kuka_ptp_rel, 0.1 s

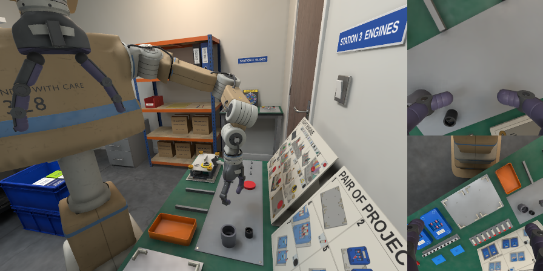R joints 134 -10 -91 86 -84 43 98, 284 10 1229, 0 0 -100, 0 100 0, 126, tips 0 -74 146, 0 74 147. L joints 54 56 -77 97 -74 -21 46, 322 379 853, 0 0 -100, -18 98 0, 51, tips 0 34 132, 0 -34 133. Torso joints 608. Base. Camera 674 -28 1287, -72 60 -34, 66 75 -7

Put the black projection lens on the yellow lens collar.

R: PTP_REL {A1 -0.03, A2 -0.01, A3 0.04, A4 0.06, A5 0.01, A6 -0.05, A7 0.09}
L: PTP_REL {A1 3.01, A2 -4.12, A3 -3.05, A4 -6.19, A5 1.24, A6 1.91, A7 -0.77}
L: GRIP(51.1)
